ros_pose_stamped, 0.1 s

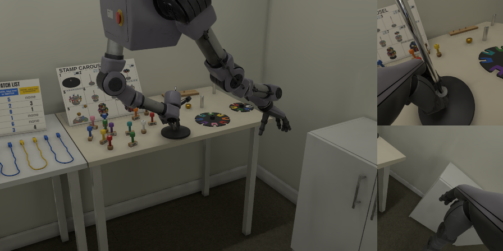R 603 16 889, 0 0 -100, 100 0 0, 96, tips 15 -12 123, 26 105 124, 5 106 125, -16 106 122, -40 102 103. L 307 358 843, 35 3 -94, 9 -100 0, 21, tips 15 -29 124, 22 -65 125, 5 -64 124, -12 -43 56, -28 -40 51. Base. Camera -495 -1166 1608, 45 79 -41, 87 -49 1
right_pose: {position: {x: 0.6035, y: 0.0164, z: 0.8895}, orientation: {x: -0.707, y: -0.707, z: 0.000, w: 0.001}}
right_gripper: {position: 0.0960}
right_thumb: {thumb_x: 0.0150, thumb_y: -0.0120, thumb_z: 0.1231}
right_index: {index_x: 0.0259, index_y: 0.1054, index_z: 0.1244}
right_middle: {middle_x: 0.0050, middle_y: 0.1063, middle_z: 0.1253}
right_ring: {ring_x: -0.0161, ring_y: 0.1062, ring_z: 0.1217}
right_little: {little_x: -0.0397, little_y: 0.1020, little_z: 0.1032}
left_pose: {position: {x: 0.3074, y: 0.3578, z: 0.8428}, orientation: {x: -0.983, y: -0.045, z: -0.179, w: 0.009}}
left_gripper: {position: 0.0214}
left_thumb: {thumb_x: 0.0155, thumb_y: -0.0285, thumb_z: 0.1236}
left_index: {index_x: 0.0221, index_y: -0.0654, index_z: 0.1252}
left_middle: {middle_x: 0.0050, middle_y: -0.0644, middle_z: 0.1245}
left_ring: {ring_x: -0.0118, ring_y: -0.0431, ring_z: 0.0557}
left_little: {little_x: -0.0277, little_y: -0.0398, little_z: 0.0509}
base: {forward: 0.0000, left: 0.0000, turn_left: 0.000}

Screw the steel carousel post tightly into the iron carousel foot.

right_pose: {position: {x: 0.6042, y: 0.0167, z: 0.8899}, orientation: {x: -0.707, y: -0.707, z: 0.000, w: 0.000}}
left_pose: {position: {x: 0.3083, y: 0.3590, z: 0.8429}, orientation: {x: -0.965, y: 0.189, z: -0.178, w: -0.037}}
left_gripper: {position: 0.0064}
left_thumb: {thumb_x: 0.0156, thumb_y: -0.0376, thumb_z: 0.1215}
left_index: {index_x: 0.0222, index_y: -0.0609, index_z: 0.1241}
left_middle: {middle_x: 0.0050, middle_y: -0.0598, middle_z: 0.1230}
left_ring: {ring_x: -0.0116, ring_y: -0.0436, ring_z: 0.0554}
left_little: {little_x: -0.0275, little_y: -0.0399, little_z: 0.0507}
base: {forward: 0.0001, left: 0.0000, turn_left: 0.000}
